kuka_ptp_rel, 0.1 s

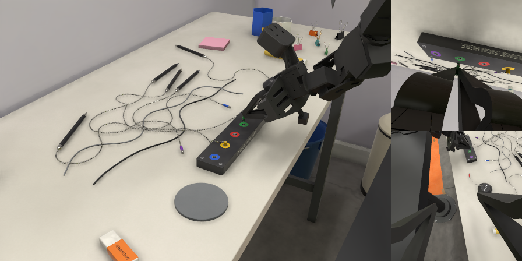R joints 29 1 113 46 55 88, 347 -171 182, -4 66 -75, 99 11 5, 66. L joints 59 27 113 -82 43 125, 415 141 46, 78 0 -62, 1 100 1, 4. Camera 140 701 392, 49 -69 -53, -82 -57 0

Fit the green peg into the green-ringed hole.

L: PTP_REL {A1 -0.10, A2 0.07, A3 0.00, A4 0.43, A5 -0.40, A6 -0.33}
L: GRIP(0.0)
